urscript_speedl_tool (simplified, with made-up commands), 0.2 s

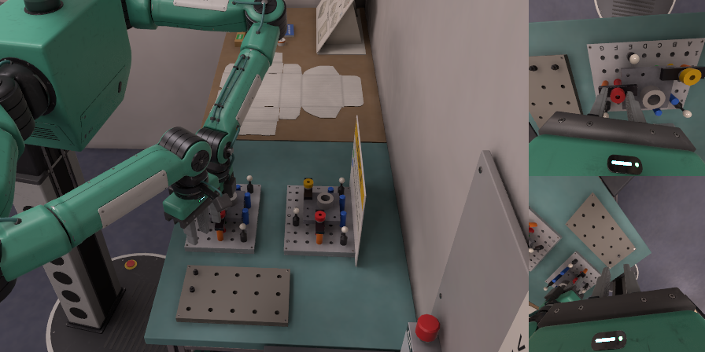R -156 781 720, 0 100 0, -56 0 -83, 26. L -140 938 934, -1 100 -1, 29 1 96, 34. Camera 1886, -2 66 75, 100 3 0

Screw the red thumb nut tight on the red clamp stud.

right: speedl(in_tool([0.000, 0.000, 0.000, 0.00, 0.00, 0.00]), a=5)
right: rq_move(195)
left: speedl(in_tool([0.001, 0.003, -0.003, -0.02, 0.02, -2.17]), a=5)
left: rq_move(176)
